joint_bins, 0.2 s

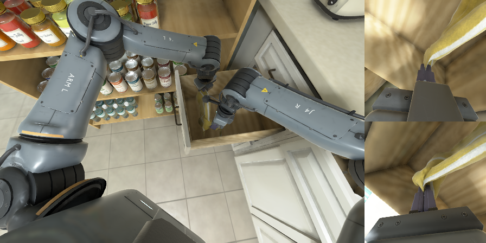R joints 106 6 -113 89 -69 27 -104, 451 -1 634, -17 2 -98, 98 11 -17, 5. L joints 106 20 -119 84 -62 2 36, 616 141 634, 28 3 -96, -85 47 -24, 3. Torso joints 318. Base. Head 31 69. Camera 208 29 1185, 31 19 -93, 52 -85 0

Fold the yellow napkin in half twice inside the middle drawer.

129 126 125 128 133 132 103 0 128 130 127 130 127 128 127 2 128 128 128 128 128 128
